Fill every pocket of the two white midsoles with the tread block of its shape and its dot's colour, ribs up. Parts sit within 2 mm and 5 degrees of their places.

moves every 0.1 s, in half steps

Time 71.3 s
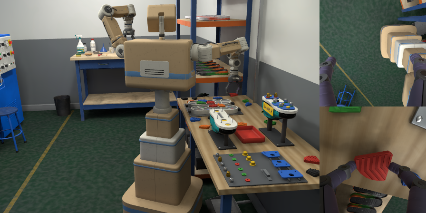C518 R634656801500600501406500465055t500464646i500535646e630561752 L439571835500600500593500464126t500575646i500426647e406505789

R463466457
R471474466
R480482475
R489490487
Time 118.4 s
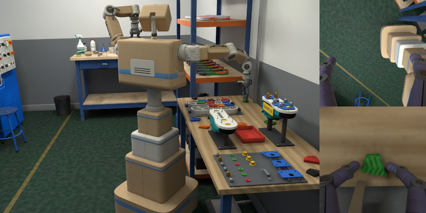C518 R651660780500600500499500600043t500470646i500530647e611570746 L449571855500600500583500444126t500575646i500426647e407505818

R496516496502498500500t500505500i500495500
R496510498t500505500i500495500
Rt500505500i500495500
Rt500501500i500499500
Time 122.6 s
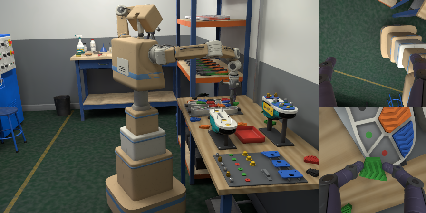C518 R614647714501600501543499590031t500476646i500524646e574558682 L479571868500600500549500413126t500575646i500426647e425505854

R496484500500502500500
R492474501500508500500
R483484507500532500500e498486498
R469502512500558500500e500500494
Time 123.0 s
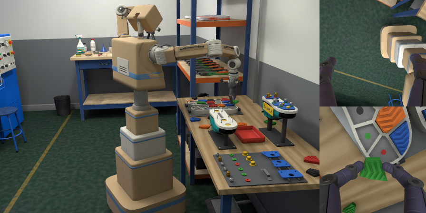C518 R612644715501600501553499585031t500476646i500524646e574556681 L480571868500600500549500413126t500575646i500426647e425505854

R463512515500578500500e500504496
R463518515500588500500e500506498
R463522515500590502500
R465522513500582502500
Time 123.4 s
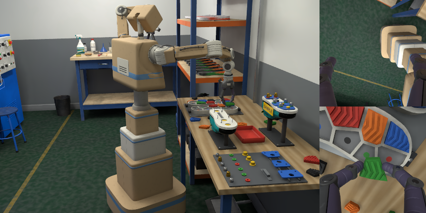C518 R605648719500600500592500539031t500476646i500524646e574558679 L479571868500600500549500413126t500575646i500426647e425505854

R475524508500554500500
R486524505502526500500
R494514500
hold
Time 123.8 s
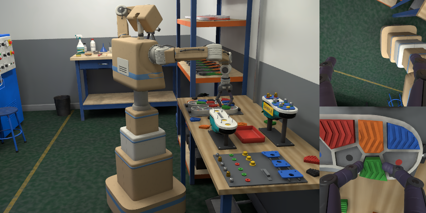C518 R601653720500600500599500514031t500476646i500524646e574562679 L480571868500600500549500413126t500575646i500426647e425505854

R498498498500500500500
hold
hold
R498498500496500498500
R498500502494500498500
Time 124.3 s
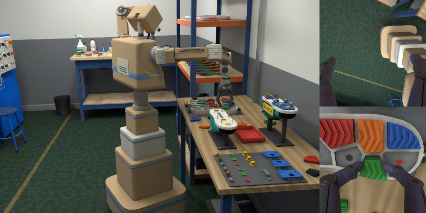C518 R601653720500600499599500514031t500476646i500524646e574562679 L479571868500600500549500413126t500575646i500426647e425505854

R498504500
R498506500
hold
R498498498
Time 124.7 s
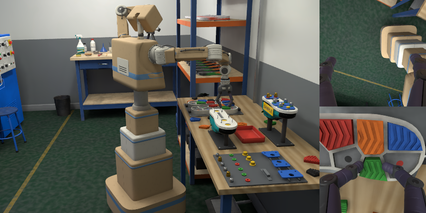C518 R601655720501600497599500514031t500476646i500524646e574563681 L479571868500600500549500413126t500575646i500426647e425505854

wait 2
Rt500504499i500494499
Rt500499500i500499500
Rt500498500i500502500
Rt500497500i500504500
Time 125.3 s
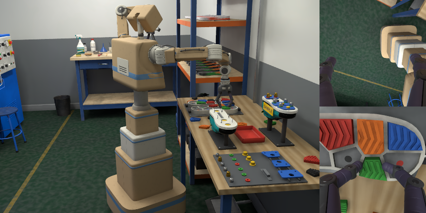C518 R601655720501600497599500514034t500474646i500524646e574563681 L479571868500600500549500413126t500575646i500426647e425505854

hold
hold
Rt500499500
hold
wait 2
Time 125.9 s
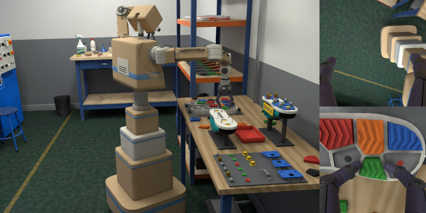C518 R601655720501600497599500514039t500472646i500527646e574563681 L479571868500600500549500413126t500575646i500426647e425505854

R498492500
R498484498502500500500
R498480498504500500500
R498480498
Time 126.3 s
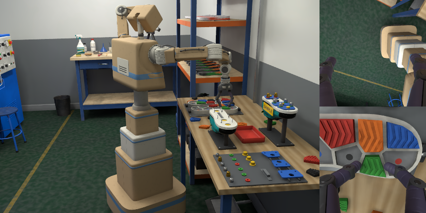C518 R601652720501600499599500514039t500472646i500527646e574562679 L479571868500600500549500413126t500575646i500426647e425505854

R498486500502500500500
hold
R498496500
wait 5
R500498498
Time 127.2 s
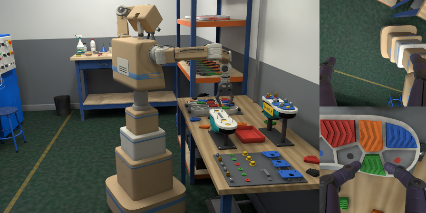C518 R602651720501600500599499514039t500472646i500527646e574561679 L479571868500600500549500413126t500575646i500426647e425505854

hold
R498496500
hold
Rt500507500i500494500
R498496498t500513500i500488500
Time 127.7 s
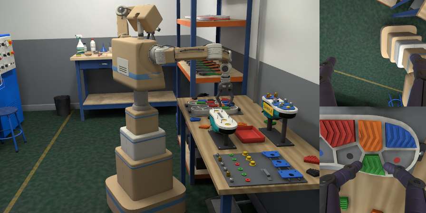C518 R602651720501600500599500514033t500476646i500525647e574561679 L479571868500600500549500413126t500575646i500426647e425505854

R496494498i500488500
R496494498502500502500t500505498i500494498
Rt500514494i500480492
R498498498500502500500t500505498i500494498
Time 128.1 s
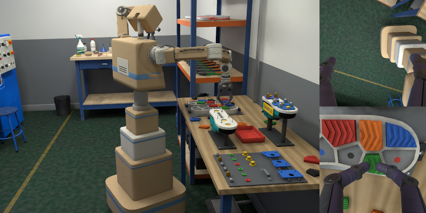C518 R602650720500600500599500513001t500490643i500508643e574561678 L479571868500600500549500413126t500575646i500426647e425505854

R496500498t500510497i500486495
Rt500494503i500508504
R498500498i500508504
R498504498
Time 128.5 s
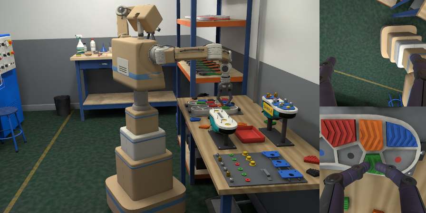C518 R601651719500600500599500513009t500487645i500512646e574561678 L479571868500600500549500413126t500575646i500426647e425505854

R498506498
R500504494
R499502492500498500500
R499504492
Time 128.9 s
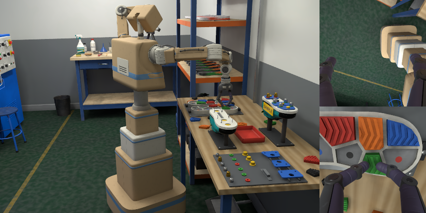C518 R602652719500600500599500514011t500486646i500513646e574562678 L479571868500600500549500413126t500575646i500426647e425505854

R499504492500498500500
R499508492t500499501i500502501
R498510496
R496512500i500503502
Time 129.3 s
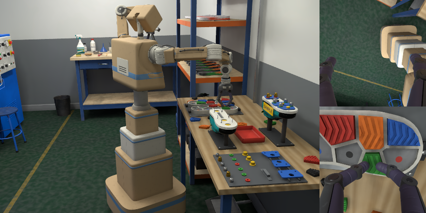C518 R602652718500600500599500514010t500486645i500513646e574562677 L479571868500600500549500413126t500575646i500426647e425505854

R496514502
R498518502
R498522500
Rt500498502i500503502
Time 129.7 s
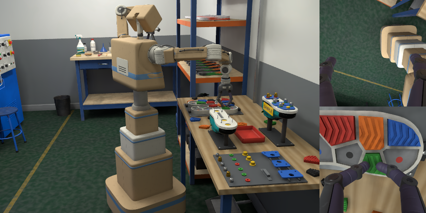C518 R601653719500600500599500514010t500486645i500513646e574563678 L479571868500600500549500413126t500575646i500426647e426505854

Rt500497502
Rt500500501i500498500
Rt500504499i500493498
R498518498i500492497
R500506500t500498500i500499499
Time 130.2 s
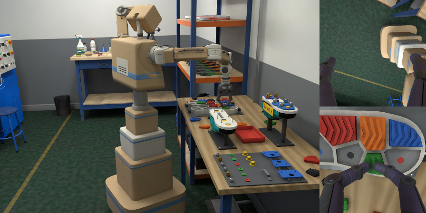C518 R601653719499600500599501514003t500488644i500508644e574563678 L479571868500600500549500413126t500575646i500426647e426505854

R500490502t500487502i500514502e498488502
R489482515502498498500t500480502i500524503
R472478532502490498500t500483501i500521502
R454482558500468500500
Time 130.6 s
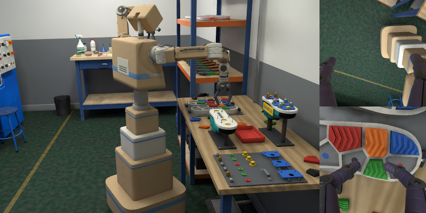C518 R598650724500600500598500521044t500469646i500529646e574561679 L480571868500600500549500413126t500575646i500426647e425505854

R444488578500444500500
R438494587500426500500i500502500
R437496589500414500500e504490576
R436496587500410500500e500486578
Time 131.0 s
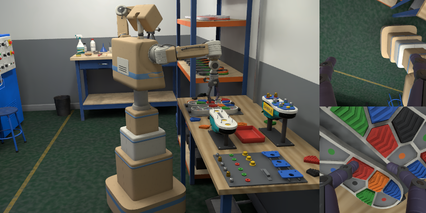C518 R585649743500600500571500571049t500467646i500532646e575559693 L480571868500600500549500413126t500575646i500426647e425505854

R438496585500408500500e494488583
R438498585500408502500e489490587
R438498587502408502500e483488588
R438498587502408500500
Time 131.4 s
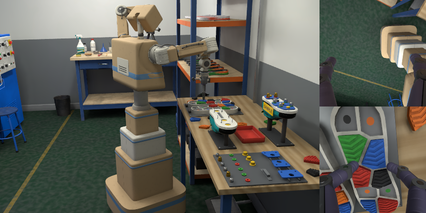C518 R572649762500600500509500600049t500467646i500532646e573556711 L479571868500600500549500413126t500575646i500426647e425505854

R436500585500410500500
R438504583500416500500
R440508581502424500500
R451520566502450502500
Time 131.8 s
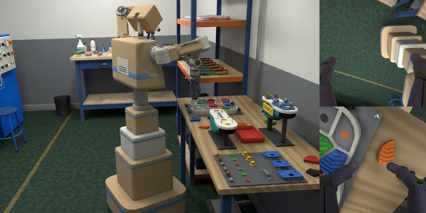C518 R558651780500600499451500587049t500467646i500532646e564556731 L479571868500600500549500413126t500575646i500426647e425505854

R466530549502474500500
R482534525502488500500
R492530505
R498518498
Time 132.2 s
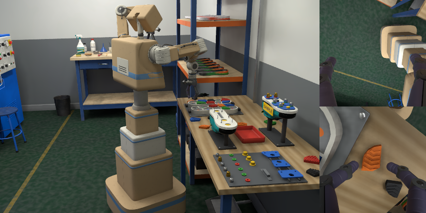C518 R555658785499600500444500583049t500467646i500532646e560561738 L479571868500600500549500413126t500575646i500426647e425505854

hold
hold
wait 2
R500498496
R502498494
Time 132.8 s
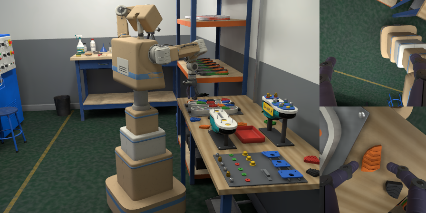C518 R555659785500600500444500583049t500467646i500532646e560562738 L479571868500600500549500413126t500575646i500426647e425505854

hold
hold
hold
R498508496500506500500t500504500i500495500
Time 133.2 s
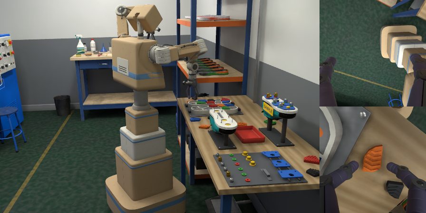C518 R555659785500600500445500583048t500467646i500532646e560562738 L479571868500600500549500413126t500575646i500426647e425505854

R498516494500510498500
R500518494t500504500i500495500
R500514496500502500500t500504500i500495500
Rt500504500i500495500
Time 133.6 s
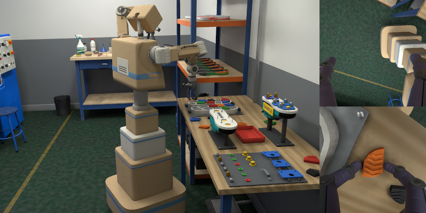C518 R555663785500600500449500586037t500473646i500526646e560565738 L479571868500600500549500413126t500575646i500426647e425505854

R498500498t500504500i500495500
Rt500504500i500495500
Rt500502499i500497499
Rt500505498i500492497
Rt500508498i500487496
Rt500508498i500488496
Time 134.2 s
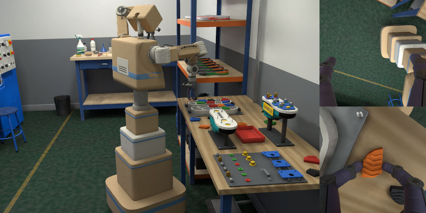C518 R555663785500600500448500586032t500475645i500523646e560565738 L479571868500600500549500413126t500575646i500426647e425505854

Rt500509498i500488497
hold
hold
R500476496e500480500
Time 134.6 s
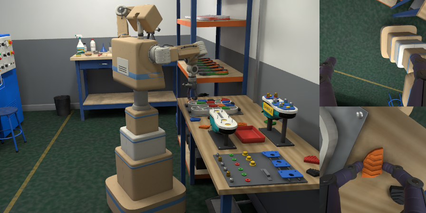C518 R555663785500600500448500586031t500476646i500523646e560565738 L479571868500600500549500413126t500575646i500426647e425505854

R499452488500502500500
R501440462500506500500
R503444432500510500500
R505458403500514500500
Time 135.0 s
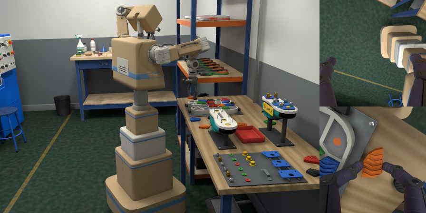C518 R555652777500600500452500588031t500476646i500523646e565556730 L479571868500600500549500413126t500575646i500426647e425505854

R505476385500520500500e541480405
R505490379500522502500e534488399
R505496377498522502500
R505498377498520502500
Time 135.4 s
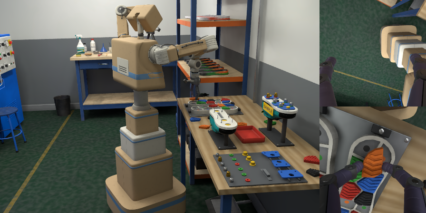C518 R557649752500600501466500594031t500476646i500523646e573553708 L479571868500600500549500413126t500575646i500426647e425505854

R505498379498520500500
R505500383498520500500
R504502389498518500500
R503504408500512500500e487504405
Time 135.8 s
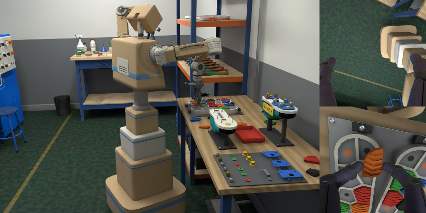C518 R558649727500600501480499598031t500476646i500523646e574555683 L479571868500600500549500413126t500575646i500426647e425505854

R503506428
R501512456498502500500
R498518478
R499512492
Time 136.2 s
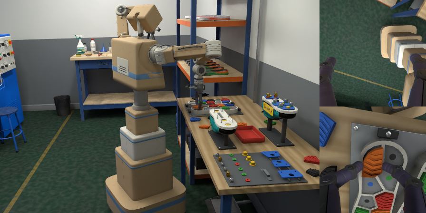C518 R559652716500600500482500598031t500476646i500523646e572557672 L479571868500600500549500413126t500575646i500426647e425505854

hold
hold
hold
hold
hold
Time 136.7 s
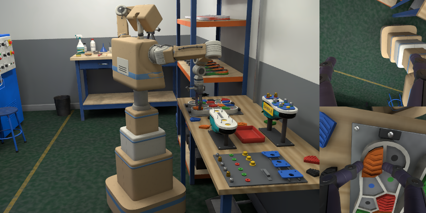C518 R559653716500600500482500598031t500476646i500523646e572557672 L479571868500600500549500413126t500575646i500426647e425505854

R498498504
hold
hold
hold
R496498498
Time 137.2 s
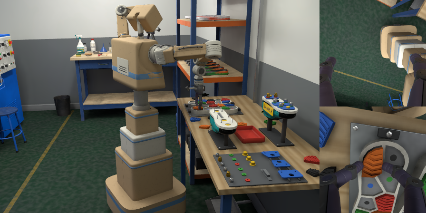C518 R559653717500600500482500598031t500476646i500523646e572557672 L479571868500600500549500413126t500575646i500426647e425505854

R496502498502500498500
R498504498
R498506498
hold
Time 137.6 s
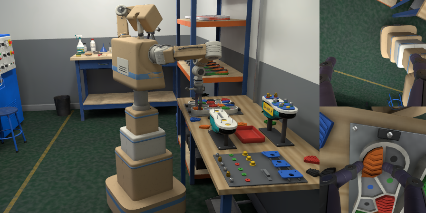C518 R558654717501600501482499598031t500476646i500523646e572558672 L479571868500600500549500413126t500575646i500426647e425505854

hold
hold
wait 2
R498498496
hold
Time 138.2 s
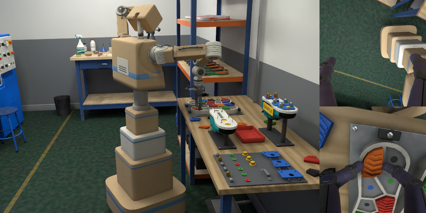C518 R559655716501600501482499598031t500476646i500524647e572559672 L479571868500600500549500413126t500575646i500426647e425505854

hold
Rt500505498i500490497
Rt500502499i500497499
Rt500499500i500501500
Rt500497500i500503500
Rt500496500
Rt500498500
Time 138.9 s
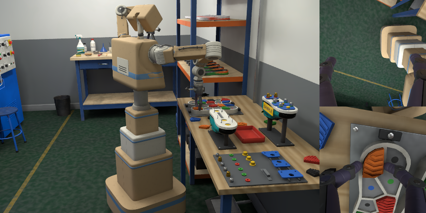C518 R558655716501600501482499598038t500472645i500527647e572559672 L479571868500600500549500413126t500575646i500426647e425505854

Ri500501500
hold
R498496500
R498490500t500499500
R498482500
R500480498500500502500
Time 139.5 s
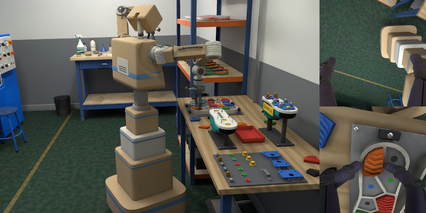C518 R558653716501600501482499598039t500472645i500528647e572558671 L479571868500600500549500413126t500575646i500426647e425505854

R500482498
R498490500
hold
hold
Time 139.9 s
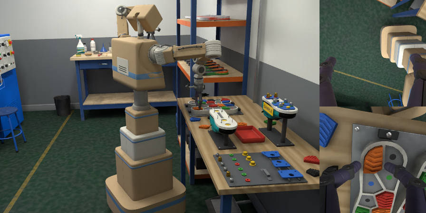C518 R558651716500600501482499598040t500472645i500528647e571556671 L479571868500600500549500413126t500575646i500426647e425505854

hold
R498496498500486500500t500511501i500488500
R498494498500472500500
R498494500500466498500t500511500i500489500
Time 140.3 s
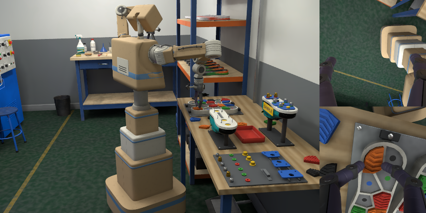C518 R558651716500600501472499596024t500480646i500520647e571556670 L479571868500600500549500413126t500575646i500426647e425505854

R498496500500468498500t500508497i500487496
R498498500500468500500t500502499i500498499
R498500498500468500500t500500501i500501501
R498500498500466500500i500503502
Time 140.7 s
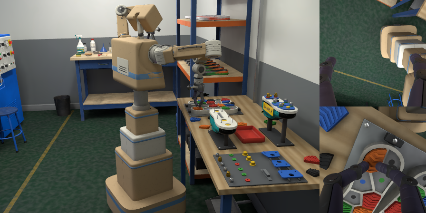C518 R558651716500600501450500586012t500485645i500513646e571557671 L479571868500600500549500413126t500575646i500426647e425505854

R498500500500466500500e500494506
R498500500500468500500
R498500500500470500500
R498506498500482500500
